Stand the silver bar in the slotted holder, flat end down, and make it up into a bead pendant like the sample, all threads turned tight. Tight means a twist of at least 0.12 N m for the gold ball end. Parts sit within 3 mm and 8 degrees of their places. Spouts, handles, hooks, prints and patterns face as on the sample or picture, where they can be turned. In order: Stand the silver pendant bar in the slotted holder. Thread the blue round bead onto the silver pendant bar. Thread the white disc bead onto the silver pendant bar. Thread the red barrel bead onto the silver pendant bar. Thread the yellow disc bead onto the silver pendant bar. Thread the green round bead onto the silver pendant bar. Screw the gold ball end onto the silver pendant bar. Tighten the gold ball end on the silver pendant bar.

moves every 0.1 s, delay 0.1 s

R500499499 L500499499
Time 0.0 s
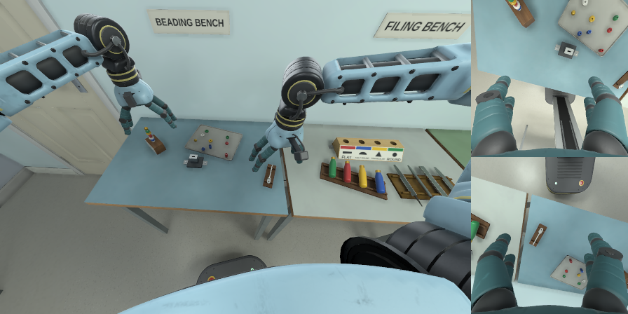C552 R530589319500600500402500479112t519434631i519566631m481566631r481434631e601521294 L435579346500600500598500521112t519566631i519434631m481434631r481566631e401535277

B501502496
B505507486
B511514471
B517521458
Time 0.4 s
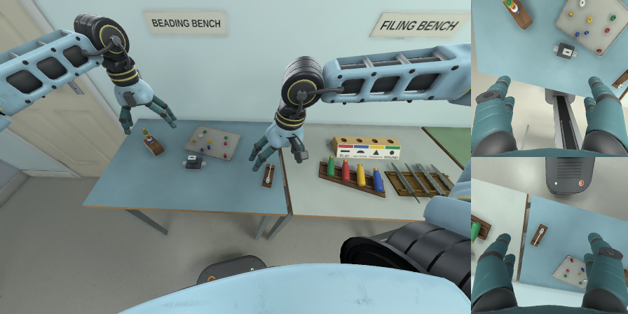C552 R529589319500600500402500479112t519434631i519566631m481566631r481434631e600521295 L435579346500600500598500521112t519566631i519434631m481434631r481566631e401535277

L497502500 B521526446
B525531437
B528534430
B529535427
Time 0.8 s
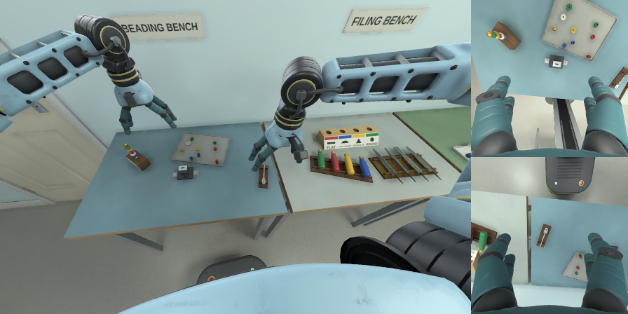C552 R530589320500600500402500479112t519434631i519566631m481566631r481434631e601521296 L435580346500600500598500521112t519566631i519434631m481434631r481566631e402535274

B529535426
B528534428
B526531433
B523528441
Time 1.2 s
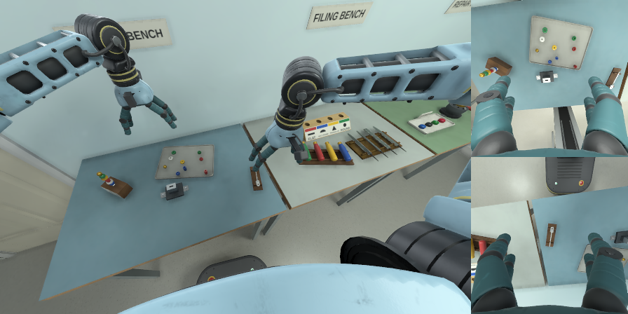C552 R530589319500600500402500479112t519434631i519566631m481566631r481434631e601521296 L435580346500600500598500521112t519566631i519434631m481434631r481566631e402535274

B519523452
B514518464
B508511478
R502500498
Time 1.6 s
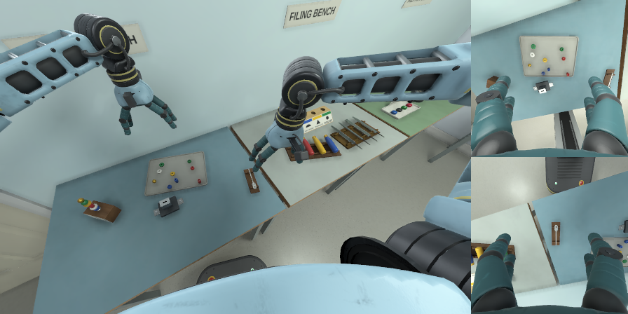C552 R530589319500600500402500479112t519434631i519566631m481566631r481434631e602521294 L436580345500600500598500521112t519566631i519434631m481434631r481566631e402535276

hold
hold
hold
hold
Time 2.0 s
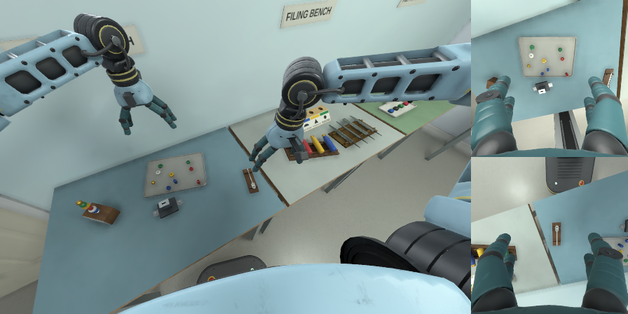C552 R530589319500600500402500479112t519434631i519566631m481566631r481434631e601521294 L435579346500600500598500521112t519566631i519434631m481434631r481566631e401535278

hold
hold
hold
hold
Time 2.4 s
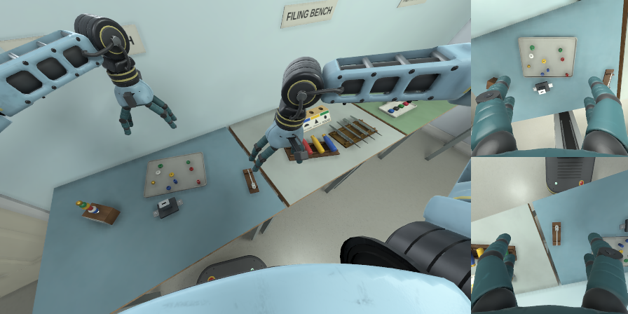C552 R530589319500600500402500479112t519434631i519566631m481566631r481434631e601521294 L435580346500600500598500521112t519566631i519434631m481434631r481566631e401535277

hold
hold
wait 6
R500500499500499500500t500501500i500499500m500499500r500501500 L500500499t500499500i500501500m500501500r500499500
R499504501500492501500t500512500i500488500m500488500r500512500 L500503498501500500500t500488500i500512500m500512500r500488500
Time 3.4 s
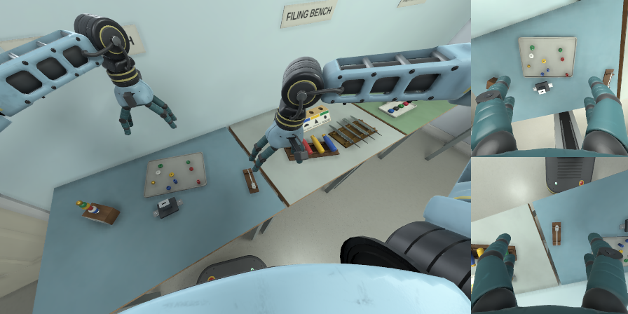C552 R530589319500600500402500479112t519434631i519566631m481566631r481434631e601521294 L435580346500600500598500521112t519566631i519434631m481434631r481566631e401535277

R498508502500483502500 L499507497502500501500
R496512504500472503500t500511500i500489500m500489500r500511500 L498511496503499501500t500489500i500511500m500511500r500489500
R495516506500464504500t500511499i500490499m500490499r500510499 L498515495505499501500t500489500i500511500m500511500r500489500
R495518507501459505500t500511500i500490500m500490500r500510500 L497520493506499502500t500489497i500511499m500511499r500489499
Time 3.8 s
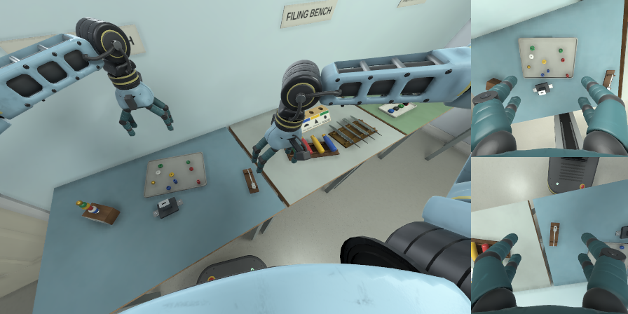C552 R529591320498600499406498465093t519446631i519555632m481555632r481445632e601523295 L435581345499600501598500521093t519554631i519445631m481445631r481555631e400535277

R495519507501457506500t500511500i500489500m500489500r500511500 L497525492507499502500t500489493i500511495m500511495r500489495
R495519508502456506500t500512500i500489500m500489500r500511500e500512506 L496530491509499503500t500486485i500511488m500511488r500489488
R495519507502456506500t500512500i500489500m500489500r500511500e499511506 L496533490510499503500t500485483i500517482m500517482r500483482
R495520507503456506500t500512500i500489500m500489500r500511500e498511506 L496534490510499503500t500487486i500514484m500514484r500485484
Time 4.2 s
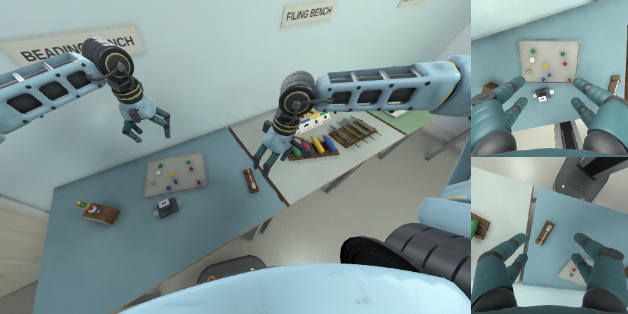C552 R527597323493600498432494427067t519460631i519543631m481543631r481457631e601527297 L434589344497600509597501523065t519539624i519458627m481458627r481542627e395538273

R494520507504456506500t500512500i500489500m500489500r500511500e499512506 L496535489510499502500t500491491i500511488m500511488r500489488
R495520508505456506500t500512500i500488500m500488500r500512500e499512506 L496535490510499502500t500491496i500509493m500509493r500491493
R495519508505456507500t500512500i500488500m500488500r500512500 L496536489511498502500t500497498i500509496m500509496r500492496
R495519508506457507500t500511500i500487500m500487500r500513500 L497536489511498502500t500496499i500503498m500503498r500497498
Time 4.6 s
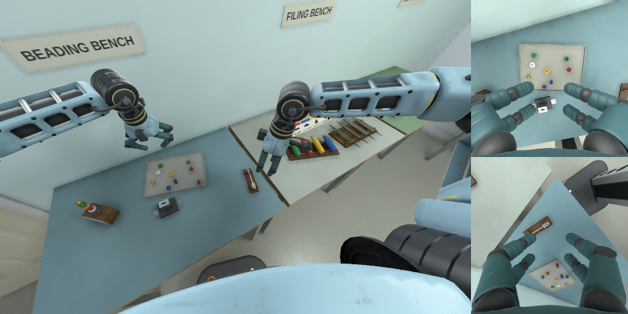C552 R526604325488599496474493404040t519475631i519530632m481530632r481470632e601531299 L433600341494598520597502524035t519524610i519473611m481473611r481526611e390542269

R495519507506457507500t500506500i500487500m500487500r500513500 L497535489511499502500t500497500i500503499m500503499r500496499
R495520507507457507500t500504500i500494500m500494500r500506500 L497535489510499503500t500498499i500503498m500503498r500497498
R495520508508456507500i500498499m500498499r500502499 L496535489510499503500t500494497i500510495m500510495r500490495
R494520508508456507500t500507498i500492497m500492497r500508497 L496535489510499503500t500497498i500504498m500504498r500496498
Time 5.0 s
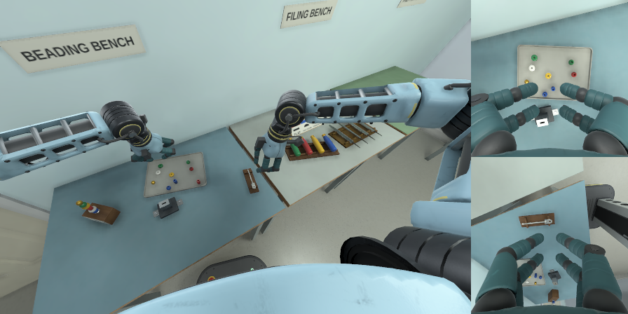C552 R524610328483598495521499402016t519484631i519517632m481517632r481483632e601535301 L431611338490595531597501526026t519520609i519479609m481479609r481521609e387547265

R495520508509457507500t500501500i500497500m500497500r500503500e495509506 L496536489511499502500t500494497i500507496m500507496r500493496
R495520507509457508500 L497536489511499502500t500503502i500497503m500497503r500504503
R495519507510457508500i500501501m500501501r500499501 L497535489511499502500r500504503
R495519508511457508500 L497535489511499502500
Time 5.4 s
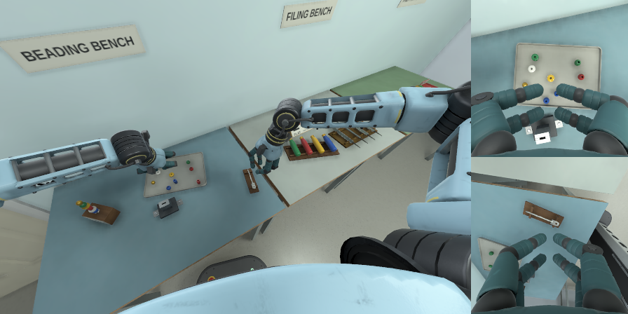C552 R522617331477597494563510423010t519487631i519513631m481513631r481487631e600539302 L430623336487590541596501528015t519516607i519485606m481485606r481515606e384552261

R495519508511458508500 L497534489510499502500t500501501e499517495
R495520508512458508500 L497533490509499502500e500515497
R495520507512458508500 L498530492507499502500i500499500m500499500
R495522508513458509500 L499525494505500501500
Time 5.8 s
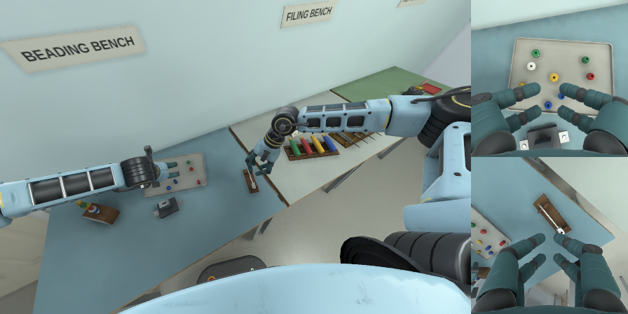C552 R520623334472596493589523462011t519486631i519514631m481514631r481486631e599543304 L429634333484585551596500529022t519519609i519481609m481481609r481519609e384557259

R495525507513459509500 L499521496
R496530506511465508500 L500516497502500500500
R497533505509473506500 L500511498
R498528503506483503500 L500506499
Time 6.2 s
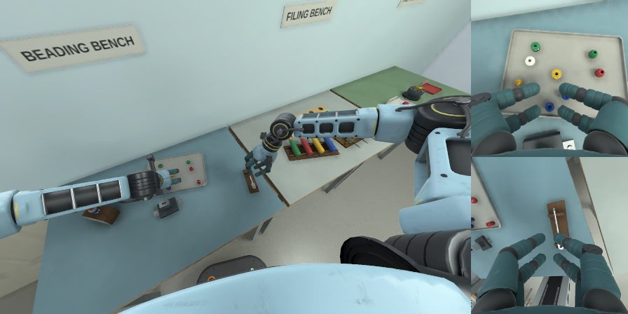C552 R518631336467594491594534507012t519486631i519514631m481514631r481486631e597548305 L429641332484582554596500529023t519519609i519480609m481480609r481519609e384561259

R499520501504491502500
hold
L500500499
hold
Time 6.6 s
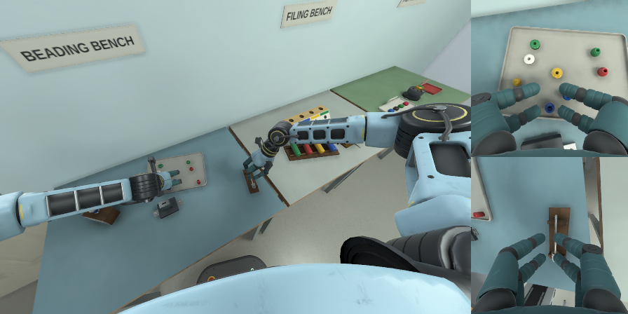C552 R518638337465593491591536522012t519486631i519514631m481514631r481486631e596552306 L429643332483582555596500529023t519519609i519480609m481480609r481519609e384562259

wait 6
R500499498 L500499498
hold
hold
hold
L501506499
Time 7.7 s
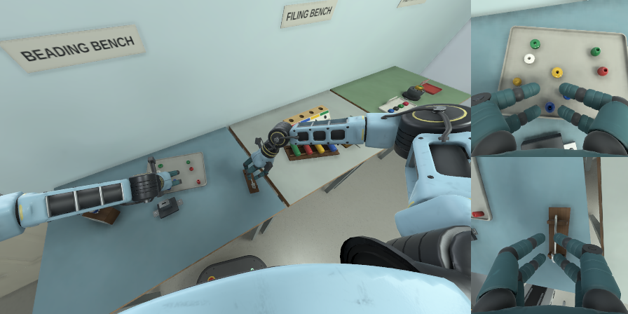C552 R518638337465593491590536523012t519486631i519514631m481514631r481486631e596552306 L428643332483582555596500529023t519519609i519480609m481480609r481519609e384562259

R501499499 L501513500
L501518500
L501519500t500495500i500505500m500505500r500495500
L500514499
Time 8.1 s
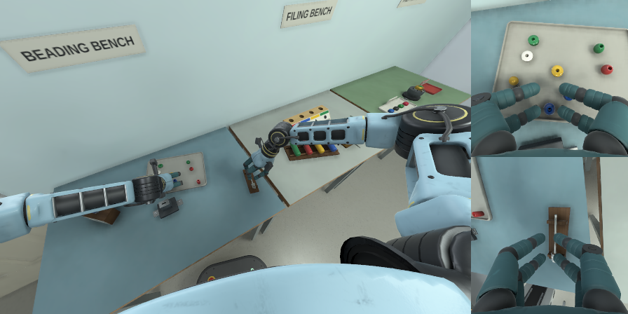C552 R518638337465593491590536523012t519486631i519514631m481514631r481486631e596552306 L429647332483582555596500529023t519519609i519480609m481480609r481519609e385563260

L500508499t500495500i500505500m500505500r500495500
Lt500495500i500505500m500505500r500495500
Lt500495500i500505500m500499500r500501500
L500501499t500495500i500505500m500499500r500501500
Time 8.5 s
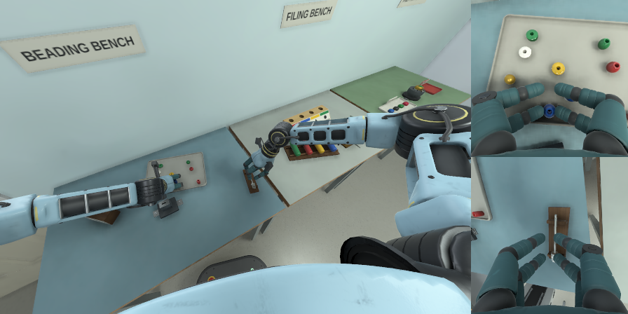C552 R518638337465593491590536523012t519486631i519514631m481514631r481486631e596552306 L429649332483582555596500529010t519512609i519487609m481485609r481515609e386565261

Lt500495500i500505500
Lt500495500i500505500
Lt500495500i500505500
R500500499 Lt500500499i500501499m500501499r500499499
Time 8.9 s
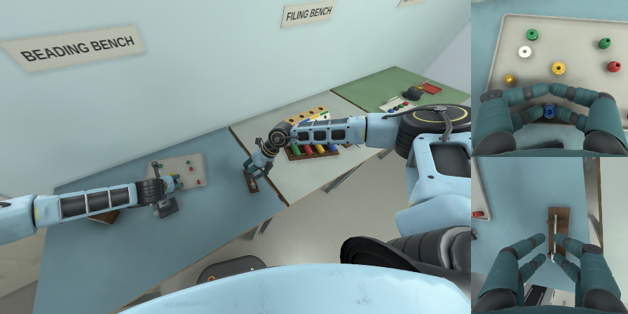C552 R518638337465593491590536523012t519486631i519514631m481514631r481486631e596552306 L429650332483582555596500529000t519506609i519492609m481484609r481516609e386565261

R500504499 Lt500500498i500501498m500503498r500497498
R499509500 Lr500497499
R499513500e492504505 Lt500498499i500502498m500504499r500496499
R499515499 Li500502499r500497499
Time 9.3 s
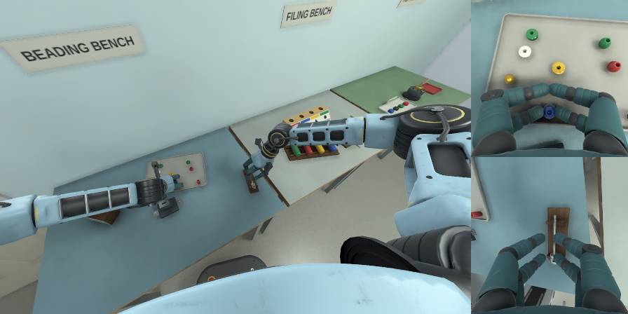C552 R518640337465593491590536523012t519486631i519514631m481514631r481486631e596553307 L429650332483582555596500529000t519506608i519493608m481485608r481515608e386565261

R500515499 Lr500497499
R500514499t500506500i500495500m500495500r500505500
R500510499
R500506499t500506500i500495500m500495500r500505500
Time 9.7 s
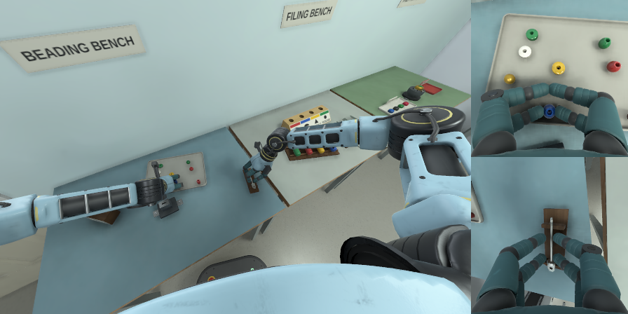C552 R518645337465593491590536523007t519489631i519512631m481512631r481488631e594554308 L429650332483582555596500529000t519506608i519493608m481485609r481515609e386565261

Rt500506500i500495500m500495500r500505500
Rt500501500i500495500m500495500r500505500
Rt500503499i500497499m500497499r500503499
Rt500503498
Rm500498498r500502498
hold
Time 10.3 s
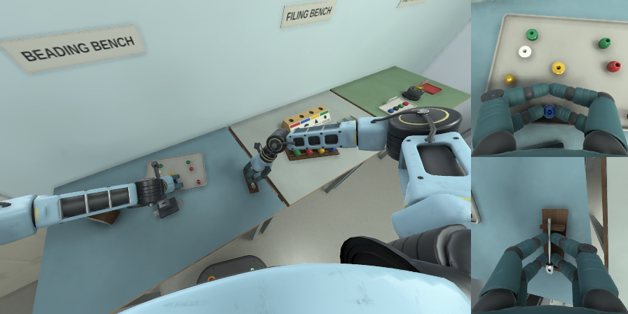C552 R518646337465593491590536523000t519492632i519509631m481509631r481491631e593555308 L429650332483582555596500529000t519506608i519493608m481485609r481515609e386565261

hold
hold
hold
hold
hold
hold
hold
hold
hold
hold
hold
hold
hold
hold
hold
hold
hold
hold
hold
hold
hold
hold
hold
hold
hold
hold
hold
hold
hold
hold
hold
hold
hold
hold
Lt500499500
hold
hold
Lt500500499
hold
hold
hold
Lt500498500
hold
hold
Lt500499499
hold
hold
hold
hold
hold
hold
hold
Li500501499
hold
hold
hold
hold
hold
hold
hold
hold
hold
Li500502499
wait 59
Li500501499
hold
hold
hold
hold
hold
Li500502499
hold
hold
hold
hold
hold
hold
hold
hold
Li500502499
hold
hold
hold
hold
hold
hold
hold
hold
hold
hold
hold
hold
hold
hold
Li500501499
hold
hold
hold
hold
hold
Li500502499
hold
hold
hold
Li500502499
hold
hold
hold
hold
hold
hold
hold
hold
hold
hold
hold
hold
hold
hold
hold
hold
Li500501499
hold
hold
hold
hold
Li500502499
hold
hold
hold
hold
hold
hold
hold
hold
hold
hold
hold
hold
Li500502499
hold
hold
hold
hold
hold
R501491499501500501500 L500499499
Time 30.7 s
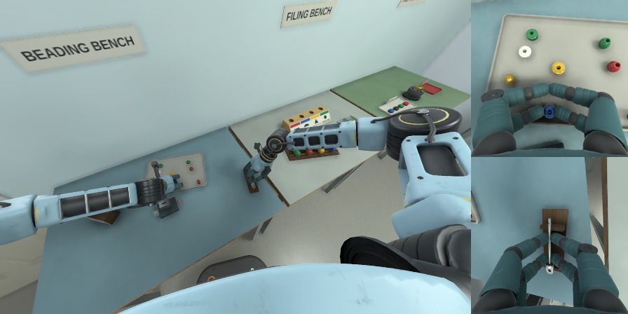C552 R518646337465593491590536523000t519492631i519509631m481509631r481491631e593555308 L429650332483582555596500529000t519506608i519493608m481485609r481515609e386565261

R500481499502498503500 L500497499
R499467500505494508500 L500493499
R494458500509489514500 L500488499
R482460503512486518500 L501480499500503500500
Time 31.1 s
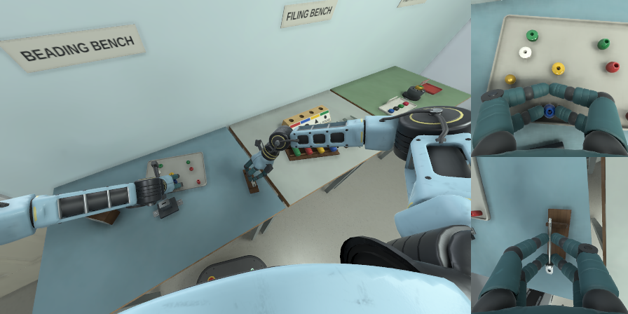C552 R517639337461592493588539527001t519492631i519509631m481509631r481491631e596554306 L429648332483582555596500529000t519506608i519493608m481485609r481515609e386565260

R468469505515484520500 L501473499499506500500
R454480508516484520500 L497469495499510500500e488480486
R445486510518485521500 L493468491498513500500e485476480
R441490510519486521500 L488469484498516500500
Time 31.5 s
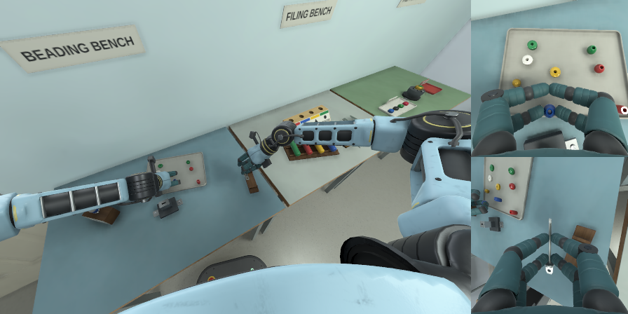C552 R507630339443582498572550548001t519492631i519509631m481509631r481491631e599554304 L428640331487582555597500523000t519506608i519493608m481485609r481515609e383561258

R439491510520486521500 L484472478498517500500i500501499
R439491510521487520500 L481474474499517500500
R439492510522488520500e471527511 L479475472499517500500
R440492507523490520500 L479475472499518499500
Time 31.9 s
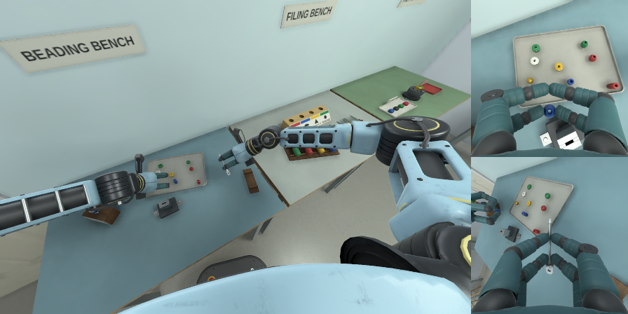C552 R487627343427568504552551569001t519492631i519509631m481509631r481491631e592560308 L424632325497583555600501505000t519506608i519493608m481485609r481515609e377554247

R442492503524491520500 L479475472500518499500
R446492496524492519500 L479475472500518499500
R449493488525493518500 L480475471501517500500i500502499
R453492479525495518500 L480475471501517500500
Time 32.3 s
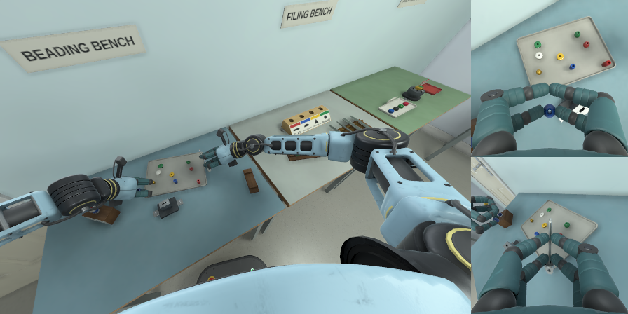C552 R469624344414550510533541585001t519492631i519509632m481509631r481491631e584570310 L417624316508584554599500485000t519506608i519492608m481485609r481515609e374552228

R457492471524497518500 L480476472502517499500
R465492467522501516500 L482478475501515499500
R474494468519505513500e472478517 L484481478501513499500i500502499
R481496471517509510500 L487484482501511500500
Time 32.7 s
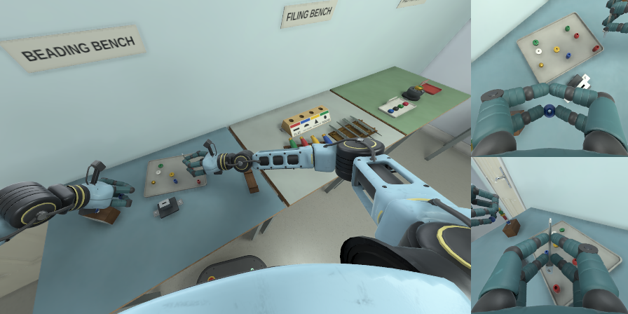C552 R455621336406529517524523594001t519492631i519509631m481509631r481491631e577577310 L411617308518583553595500468000t519506608i519493608m481485609r481515609e375553210

R484498471517513509500 L489487485501510500500
R483497468518515509500 L492489487501508500500
R481496465518517508500 L495492491
R478495462517518507500 L497495494501503500500
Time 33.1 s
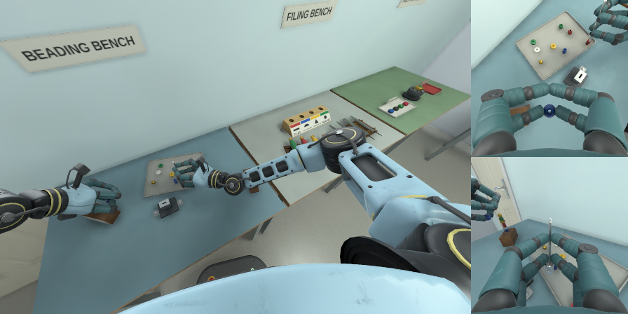C552 R449620327407514534535508593001t519492631i519509632m481509631r481491631e568573313 L408612303524582552591500458000t519506608i519493608m481485609r481515609e378554201

R474494456512521506500
R471496452507522505500
R472506453504522504500 L501499499
R476516459502518503500
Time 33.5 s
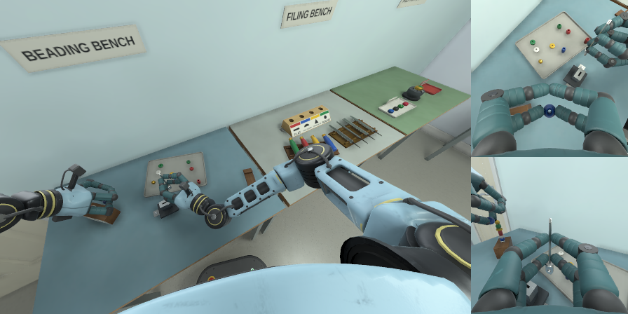C552 R440618314416503554554500584001t519492631i519509632m481509631r481491631e555584309 L407612302525582552590500457000t519506608i519493608m481485609r481515609e379554199

R485522472501512502500
R493521485
R499514493
R501508497500501500500
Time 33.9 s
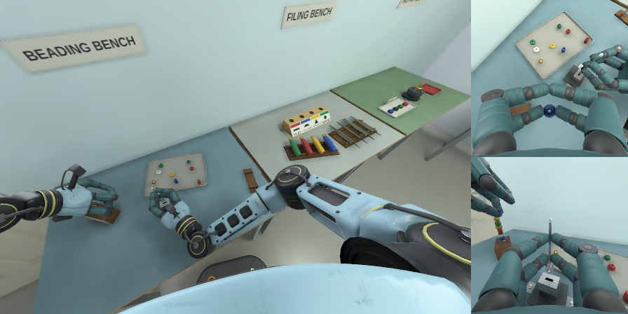C552 R436625306424500565565500576001t519492631i519509632m481509631r481491631e542594300 L407612302525582552590500457000t519506608i519493608m481485609r481515609e379554200

R501503499
hold
Li500501499
hold
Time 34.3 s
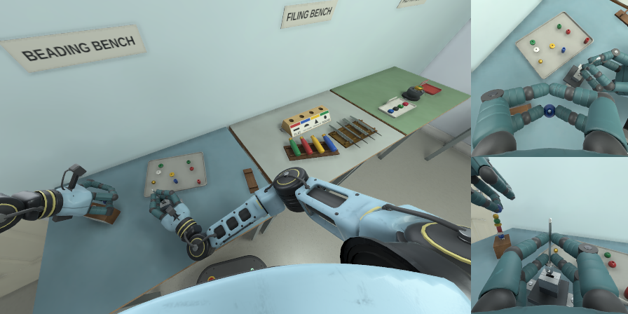C552 R436626306424500565565500576001t519492631i519509632m481509631r481491631e541595298 L407612302525582552590500457000t519506608i519493608m481485609r481515609e379554200

hold
hold
hold
R502499500 L502499499
Li500502499
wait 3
R502501498502503500500 Li500502499
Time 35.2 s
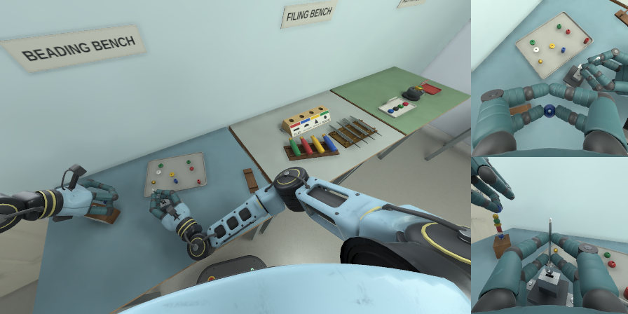C552 R436626306424500565565500576001t519492631i519509632m481509631r481491631e542595299 L407612302525582552590500457000t519506608i519493608m481485609r481515609e379554200

R502502496504505500500
R502502496504505500500
R502501497503504500500
R502502498
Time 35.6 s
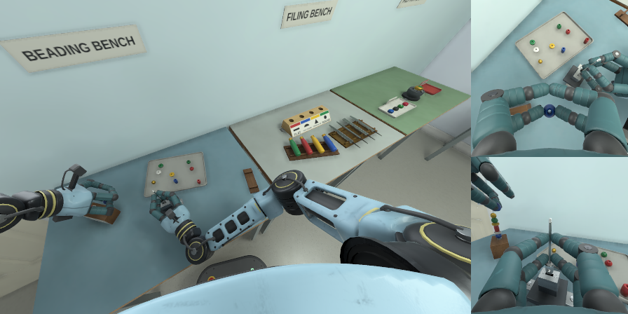C552 R436627305427498568568497573001t519492631i519509632m481509631r481491631e540597297 L407612302525582552590500457000t519506608i519493608m481485609r481515609e379554200

R502504499500501500500
R501504499
R501504499
hold
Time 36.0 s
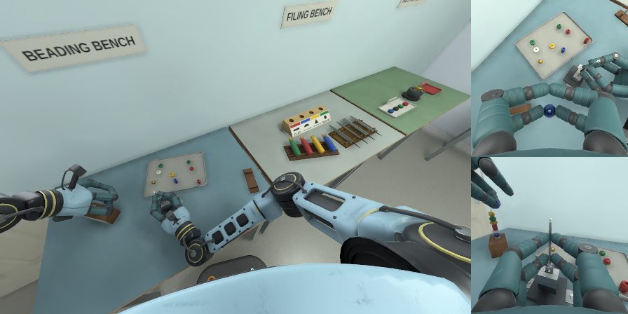C552 R436628305428498569569497572001t519492631i519509632m481509631r481491631e540597296 L407612302525582552590500457000t519506608i519493608m481485609r481515609e379554200

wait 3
R501499500
hold
hold
R501503499
R501506499
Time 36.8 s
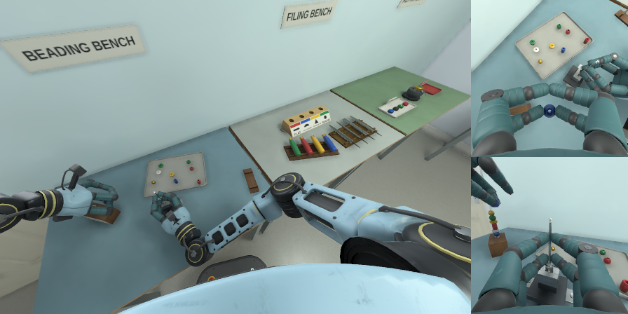C552 R436628305428498569569497572001t519492631i519509632m481509631r481491631e540598296 L407612302525582552590500457000t519506608i519493608m481485609r481515609e379554200

R501509499
R501509499
R501507499 Li500501499
hold
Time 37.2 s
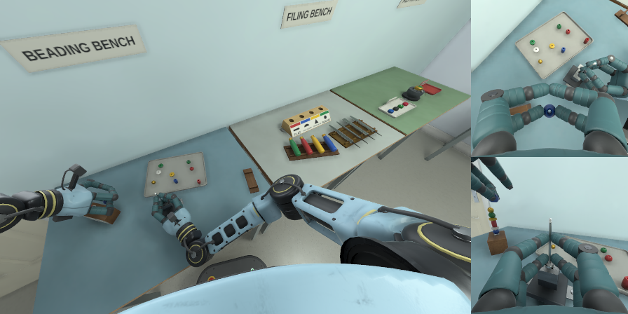C552 R436631305428498569569497572001t519492631i519509632m481509631r481491631e539598295 L407612302525582552590500457000t519506608i519493608m481485609r481515609e379554200

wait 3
Li500502499
hold
hold
Rt500501500i500498499m500499500r500501500 L504500501
Rt500499500i500499500m500499500r500501500 L508500502
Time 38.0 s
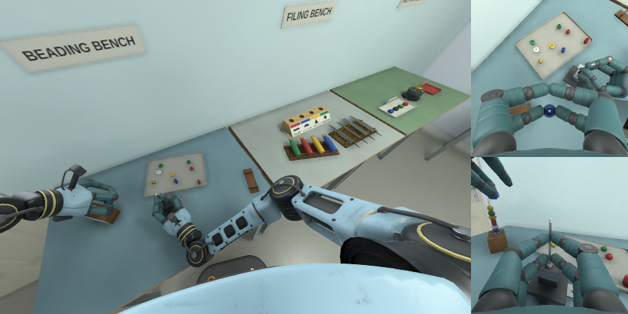C552 R436632305428498569569497572001t519492631i519509632m481509631r481491631e539599294 L407612302525582552590500457000t519506608i519493608m481485609r481515609e379554200

Rt500498500i500502500m500502500r500498500 L512500503
Rt500496500i500505500m500504500r500496500 L517500503
Rt500491500i500509500m500509500r500491500 L521500505
R502499499i500507500m500507500r500493500 L525500506
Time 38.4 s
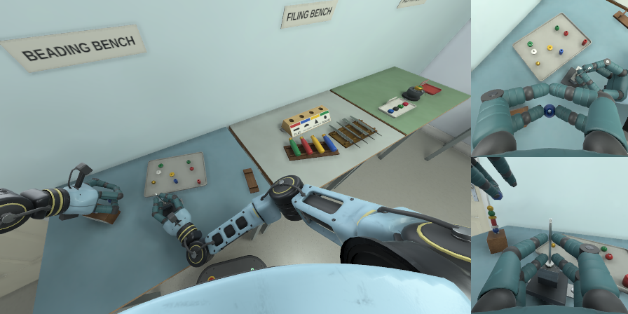C552 R436632305428498569569497572007t519489632i519512632m481511631r481489631e539599294 L411612303525582552590500457000t519506608i519493608m481485609r481515609e378554202

R506494495t500495500i500504500 L530500508
R511489492 L533500509
R522484490500498500500 L535500509
R533483491500496501500 L535500509i500502499
